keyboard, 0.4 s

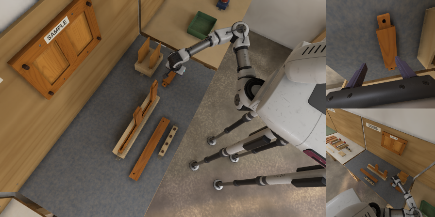R 179 1061 681, 16 95 27, -86 1 50, 74. Base. Camera 1143, 9 92 37, 100 -9 0

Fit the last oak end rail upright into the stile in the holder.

> a20 f15 w14
